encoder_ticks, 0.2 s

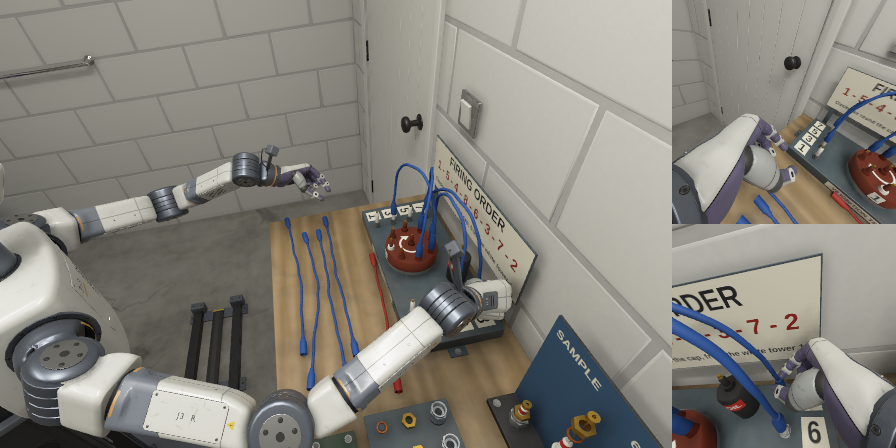R joints 64 51 -39 52 65 -46 52, 768 -523 932, 54 49 -68, 68 -74 0, 3, tips 16 33 124, 17 57 124, 6 45 63, -10 43 56, -22 42 51. L joints 67 12 -53 83 29 -66 98, 718 -56 982, 31 -70 -64, -92 -40 0, 14, tips 15 -26 124, 15 -67 126, 7 -43 74, -10 -40 66, -21 -39 60. Torso joints 583. Base. Camera 254 -715 1580, 45 60 -67, 74 -67 -10
2772,2626,1606,2641,2790,1528,2642,3,16,33,124,17,57,124,6,45,63,-10,43,56,-22,42,51,2813,2186,1443,2994,2373,1295,3158,14,15,-26,124,15,-67,126,7,-43,74,-10,-40,66,-21,-39,60,583,0,0,2048

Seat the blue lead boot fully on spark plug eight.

2772,2625,1606,2642,2789,1530,2643,3,16,31,124,16,59,124,6,45,62,-10,42,56,-22,42,50,2812,2186,1443,2993,2374,1295,3158,14,15,-26,124,15,-67,126,6,-44,74,-10,-40,66,-21,-39,59,583,0,0,2048
